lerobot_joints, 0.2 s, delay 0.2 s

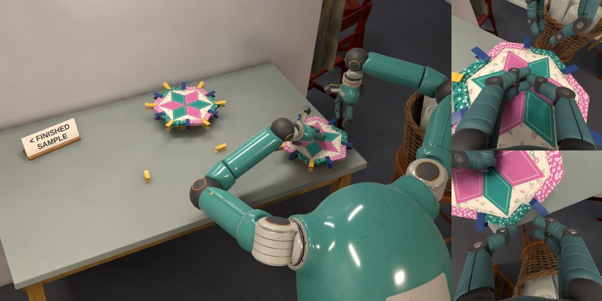R joints 126 83 -82 98 105 -93 64, 534 -292 903, 0 0 -100, 94 -35 0, 26, tips 0 -25 146, 12 18 146, -12 18 147. L joints 96 32 -49 104 59 -58 114, 521 -180 885, 28 -78 -55, -90 -41 12, 0, tips 0 8 144, 12 -2 146, -12 1 141. Torso joints 323. Base. Camera -693 833 2182, 65 -36 -67, -45 -89 5
{"right_j1.pos": 126.4, "right_j2.pos": 83.1, "right_j3.pos": -81.9, "right_j4.pos": 97.9, "right_j5.pos": 105.4, "right_j6.pos": -93.1, "right_j7.pos": 63.6, "right_grip.pos": 21, "right_thumb_x.pos": 0.0, "right_thumb_y.pos": -24.8, "right_thumb_z.pos": 145.5, "right_index_x.pos": 11.5, "right_index_y.pos": 18.2, "right_index_z.pos": 146.4, "right_middle_x.pos": -11.5, "right_middle_y.pos": 18.3, "right_middle_z.pos": 146.7, "left_j1.pos": 95.6, "left_j2.pos": 31.5, "left_j3.pos": -48.8, "left_j4.pos": 104.3, "left_j5.pos": 58.7, "left_j6.pos": -57.9, "left_j7.pos": 113.9, "left_grip.pos": 0, "left_thumb_x.pos": 0.0, "left_thumb_y.pos": 8.3, "left_thumb_z.pos": 144.0, "left_index_x.pos": 11.5, "left_index_y.pos": -1.6, "left_index_z.pos": 146.0, "left_middle_x.pos": -11.5, "left_middle_y.pos": 0.8, "left_middle_z.pos": 141.1, "t1.pos": 323.5, "forward.pos": 0.0, "left.pos": 0.0, "turn_left.pos": 0.0}

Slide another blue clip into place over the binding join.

{"right_j1.pos": 127.0, "right_j2.pos": 81.5, "right_j3.pos": -83.4, "right_j4.pos": 91.9, "right_j5.pos": 105.2, "right_j6.pos": -93.3, "right_j7.pos": 54.5, "right_grip.pos": 16, "right_thumb_x.pos": 0.0, "right_thumb_y.pos": -20.5, "right_thumb_z.pos": 145.1, "right_index_x.pos": 11.5, "right_index_y.pos": 17.9, "right_index_z.pos": 146.2, "right_middle_x.pos": -11.5, "right_middle_y.pos": 18.1, "right_middle_z.pos": 146.4, "left_j1.pos": 95.0, "left_j2.pos": 31.3, "left_j3.pos": -49.6, "left_j4.pos": 103.7, "left_j5.pos": 58.4, "left_j6.pos": -57.9, "left_j7.pos": 113.6, "left_grip.pos": 0, "left_thumb_x.pos": 0.0, "left_thumb_y.pos": 7.0, "left_thumb_z.pos": 143.8, "left_index_x.pos": 11.5, "left_index_y.pos": -1.1, "left_index_z.pos": 145.8, "left_middle_x.pos": -11.5, "left_middle_y.pos": -7.7, "left_middle_z.pos": 146.4, "t1.pos": 323.2, "forward.pos": 0.1, "left.pos": 0.0, "turn_left.pos": 0.0}
